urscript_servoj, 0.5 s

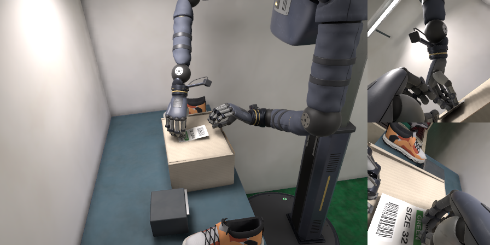R joints 83 8 -141 82 0 -2 89, 462 27 153, 2 1 -100, 23 97 1, 10, tips 15 34 124, 21 60 125, 5 59 125, -13 60 122, -27 62 109. L joints 3 12 -85 76 -96 -93 112, 344 16 180, 89 13 -43, -44 1 -90, 17, tips 15 -31 124, 21 -63 125, 4 -62 125, -13 -63 121, -27 -65 109. Torso joints 930. Base. Camera 440 870 718, 2 -85 -53, -100 3 -8
servoj([1.4452, 0.1418, -2.4629, 1.4391, -0.0039, -0.0329, 1.5552]) # right
rq_move(228) # right
set_thumb([0.015, 0.034, 0.124]) # right
set_index([0.021, 0.060, 0.125]) # right
set_middle([0.005, 0.059, 0.125]) # right
set_ring([-0.013, 0.060, 0.122]) # right
set_little([-0.027, 0.062, 0.109]) # right
servoj([0.0518, 0.2140, -1.4787, 1.3277, -1.6815, -1.6317, 1.9472]) # left
rq_move(210) # left
set_thumb([0.015, -0.031, 0.124]) # left
set_index([0.021, -0.063, 0.125]) # left
set_middle([0.004, -0.062, 0.125]) # left
set_ring([-0.013, -0.063, 0.121]) # left
set_little([-0.027, -0.065, 0.109]) # left
set_torso([0.930])
set_base([0.000, 0.000, 0.0000])

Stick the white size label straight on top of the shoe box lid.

servoj([1.4568, 0.1466, -2.4662, 1.4566, 0.0002, -0.0398, 1.5538]) # right
rq_move(235) # right
set_thumb([0.015, 0.036, 0.124]) # right
set_index([0.021, 0.059, 0.125]) # right
set_ring([-0.013, 0.061, 0.122]) # right
servoj([-0.0519, 0.4004, -1.5269, 1.6869, -1.5895, -1.5737, 1.6889]) # left
rq_move(204) # left
set_thumb([0.015, -0.028, 0.124]) # left
set_index([0.021, -0.065, 0.125]) # left
set_middle([0.004, -0.065, 0.125]) # left
set_ring([-0.013, -0.066, 0.121]) # left
set_little([-0.027, -0.068, 0.109]) # left
